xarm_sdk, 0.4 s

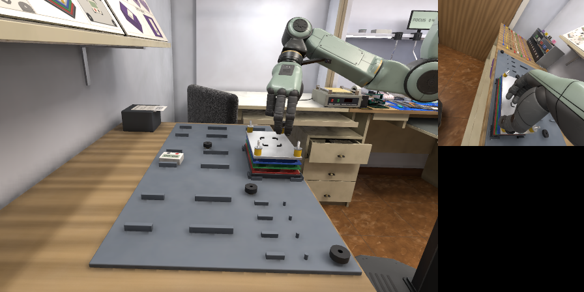R 491 46 97, 0 0 -100, 26 97 -1, 44, tips 23 21 149, 31 84 150, 8 84 149, -14 49 80. Base. Camera 569 717 281, 14 -92 -36, -99 -16 3
arm.set_servo_cartesian([490.8, 46.2, 96.9, -179.7, 0.0, 165.1])
arm.set_gripper_position(322)
arm.move_thumb(22.9, 21.1, 149.4)
arm.move_index(31.2, 83.8, 149.7)
arm.move_middle(7.9, 83.9, 149.5)
arm.move_ring(-13.5, 48.5, 80.0)
base.move(0.0, 0.0, 0.0)

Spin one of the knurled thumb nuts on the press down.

arm.set_servo_cartesian([523.4, 33.5, 96.9, -179.9, 0.0, 165.2])
arm.set_gripper_position(248)
arm.move_thumb(18.8, 31.3, 148.0)
arm.move_middle(7.8, 84.4, 149.5)
arm.move_ring(-13.5, 48.5, 80.1)
base.move(0.1, 0.0, 0.0)
